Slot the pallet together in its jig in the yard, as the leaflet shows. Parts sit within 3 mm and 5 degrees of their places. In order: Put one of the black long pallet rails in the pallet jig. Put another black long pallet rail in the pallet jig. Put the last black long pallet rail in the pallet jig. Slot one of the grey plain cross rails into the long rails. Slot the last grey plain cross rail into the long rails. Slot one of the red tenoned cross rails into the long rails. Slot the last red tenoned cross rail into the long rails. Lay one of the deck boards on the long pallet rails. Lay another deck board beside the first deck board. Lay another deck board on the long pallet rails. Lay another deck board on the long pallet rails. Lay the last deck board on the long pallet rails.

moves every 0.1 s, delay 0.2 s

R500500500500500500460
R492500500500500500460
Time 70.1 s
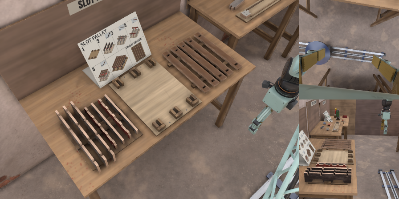C555 R630769411500600500578500563176e601592344

R480500501500500500460
R465500503500500500460
R454500504500500500460
R447500504500500500460
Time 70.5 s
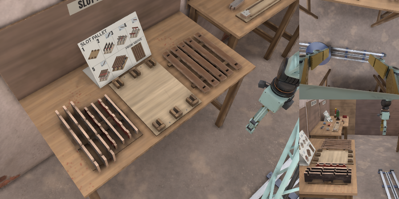C555 R621769412500600500578500563140e596591345

R445500504500500501460
R445499505500500501460
R445500504500500502460
R444500504500500502460
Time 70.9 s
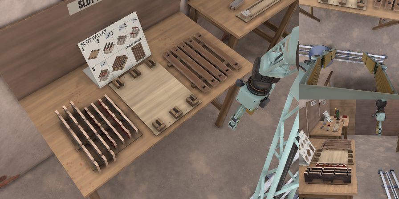C555 R595769414502600500578499562089e582589346

R445500504500500502460
R445500505500500502460
R445500504500500502472
R445500504
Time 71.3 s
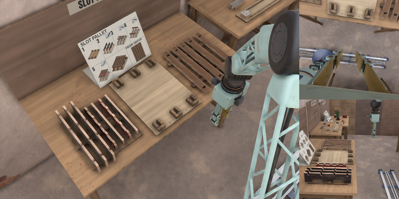C555 R571769416502600500578498562031e569589347

R445500504
R445500505
R445500505
R445500505
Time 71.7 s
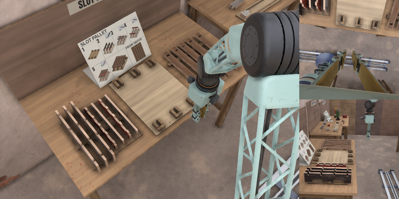C555 R547769419502600500578498562025e555590349

R445500505
R445500505
R444500505
R444500504
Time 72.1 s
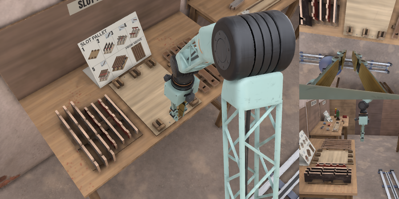C555 R527769421502600500578498562025e542592350

R445500504
R445500505
R445501505
R444500505
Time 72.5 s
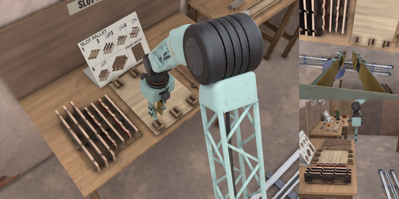C555 R500769423502600500578498562025e529596351

R444500505
R444501505
R444501505
R445502505
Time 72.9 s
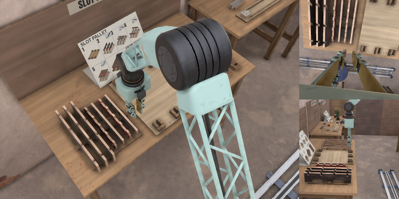C555 R476769425502600500578499562025e516601352

R445504506
R446509506
R447513505
R449518504
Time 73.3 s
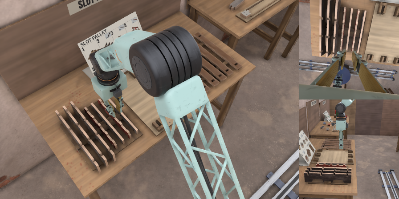C555 R455771428502600499578499562025e502609354

R451524504
R456533505
R462540504
R472545503
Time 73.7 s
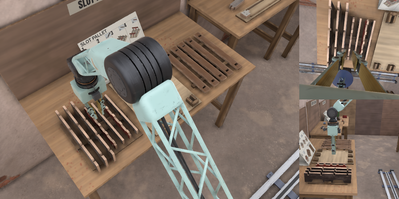C555 R434781429502600499578499562025e488621359

R482548502
R491543502
R497533502
R500519501
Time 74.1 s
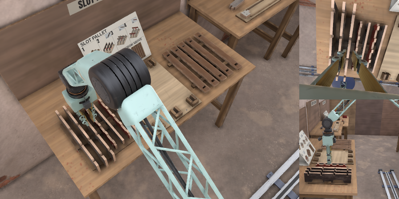C555 R425800430502600499578499562025e478635364

R501507501
hold
hold
R500502501
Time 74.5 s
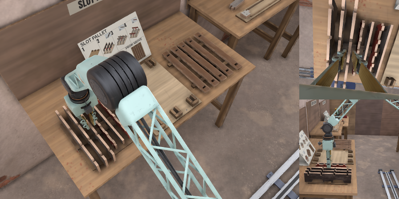C555 R425805431500600500578500562025e477638366

R500510501
R500519500
R500522500
R500519500500500501500
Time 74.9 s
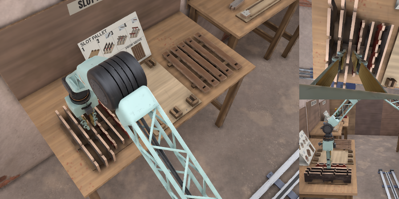C555 R425811431501600500578500562025e477640367

R500510500
R500504500
hold
R500499500501500500475
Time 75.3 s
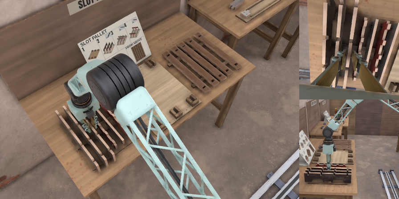C555 R425815431500600500578500562025e476644369

hold
R500500500500500500500
hold
hold
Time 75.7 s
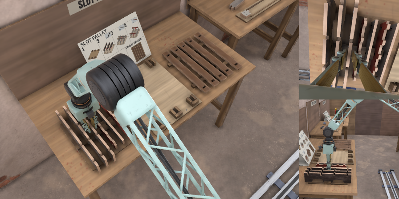C555 R425814431500600500578500562015e476643369

hold
R500499500
R500491500
R500480500
R503468502
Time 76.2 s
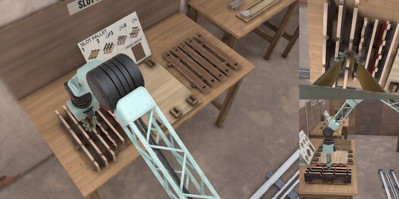C555 R425814431500600500578500562011e476642368

R506462505
R515465513
R525475520
R534489528
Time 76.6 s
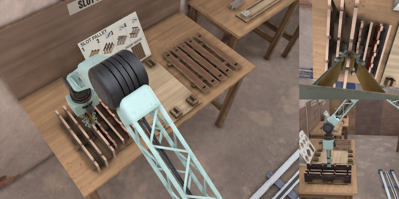C555 R427801432500600501578500562011e481633365

R539497532
R539500532
R536501529
R528502522
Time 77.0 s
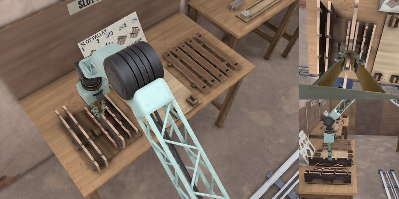C555 R442796444499600499578501563011e492633373

R519503515
R509502507
R503500502
hold
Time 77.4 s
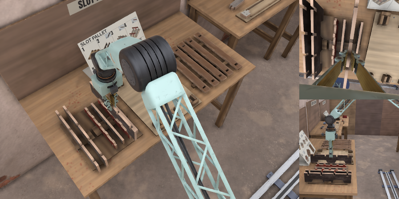C555 R453797453499600499578501562011e498634377

hold
B500498500
B500492500
B500483500
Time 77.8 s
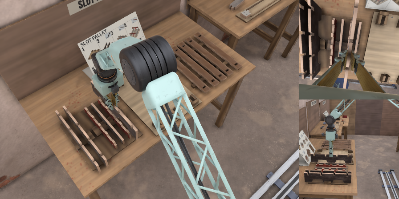C555 R453797453500600500578500562011e497634377

B500474500
B500466500
B500458500
B500452500
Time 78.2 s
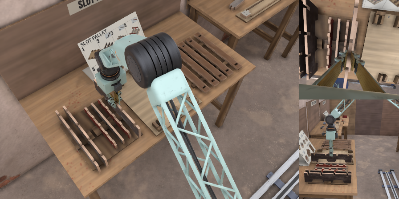C555 R459797458500600500578500562011e505634383

B499446501
B499441501
B500438500
B500436500
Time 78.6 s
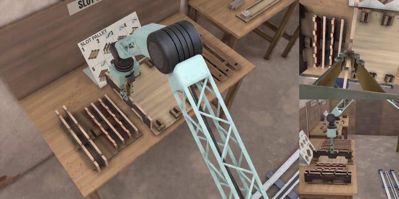C555 R476798471500600500578500563011e523634397

R500499500 B500435501
B500434501
B499435500
B499438500
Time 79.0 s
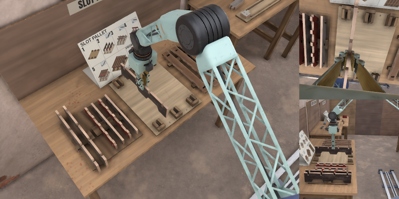C555 R500797491500600500578500563011e545634415

B500442500
B500447501
B500453501
B500459500
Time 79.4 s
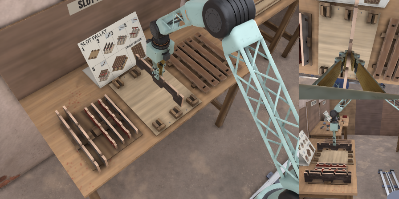C555 R518797505499600500578501563011e565634431

B499466500
B499475500
B500483500
B501492500
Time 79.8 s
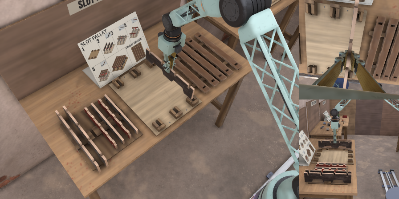C555 R532797516499600500578501563011e577634440

hold
hold
hold
hold
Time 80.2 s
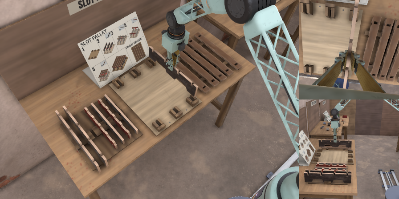C555 R533797518500600500578500563011e578634442

R500506500
R500513501
R500517501
R500515501501500500500
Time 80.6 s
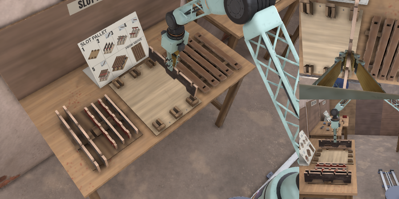C555 R533799518500600500578500563011e578636443

R500514500
R500514500
R500514500
R501513500
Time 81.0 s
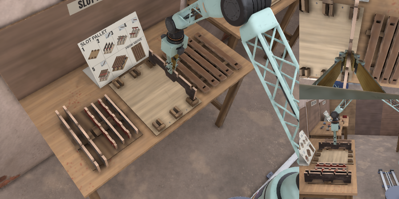C555 R533807518500600501578500563011e576640445

R501513500
R500511500
R500507500
hold
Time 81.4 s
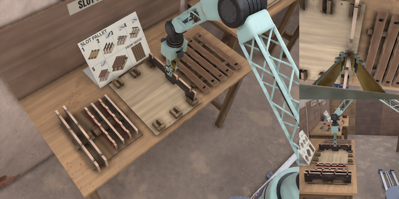C555 R534812518500600501578500563011e575643447

hold
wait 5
R500500500500500500512
hold
R499500500
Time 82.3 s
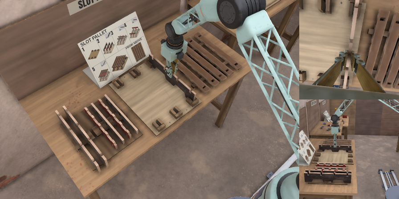C555 R534813518500600501578500563011e575644447

hold
hold
hold
R500496500
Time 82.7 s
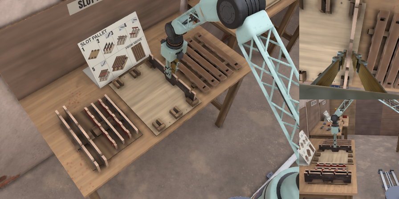C555 R533814518500600501578500563024e575644447

R500485500
R499475498
R496470496
R488474490
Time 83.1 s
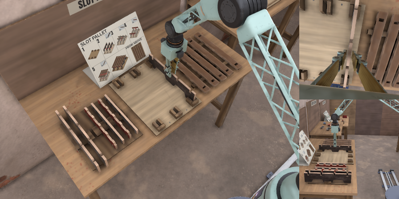C555 R533808518500600501578500563024e576640445

R476482479
R465490471
R460496467
R459499466
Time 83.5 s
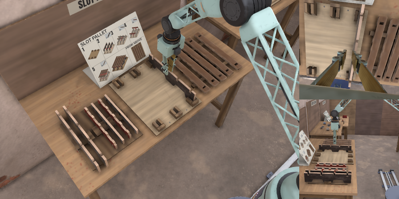C555 R521799508500600501578499563024e572634437

R459500466
R459500467
R459500467
R459500466
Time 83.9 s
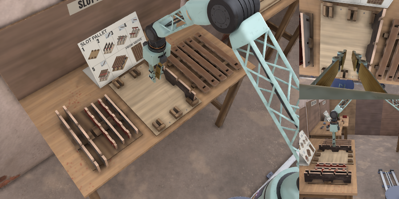C555 R506799496501600501578499563024e560633429

R460500466
R460500466
R459501466
R459500466
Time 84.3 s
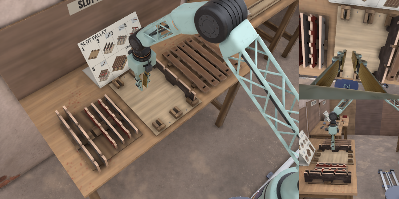C555 R485799479501600501578499563024e549634420

R459500466
R460500466
R460500466
R459500467
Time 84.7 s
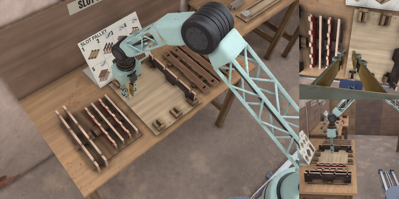C555 R467799465501600501578499563024e539637410

R460500467
R459501466
R459500466
R460501466
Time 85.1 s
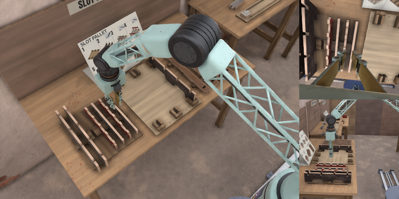C555 R449799450501600501578499563024e529642401

R459502466
R459502466
R459503467
R461505468
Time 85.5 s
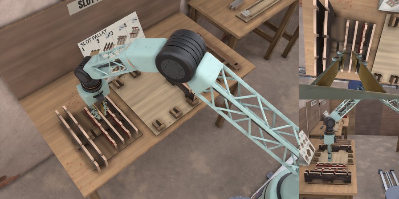C555 R431799436501600501578499563024e519648392

R464507470
R471510475
R482513485
R492512494
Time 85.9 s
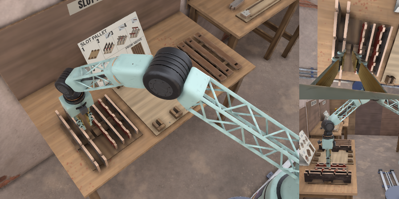C555 R418802425501600501578498563024e510658384

R497506499
hold
hold
R501510501
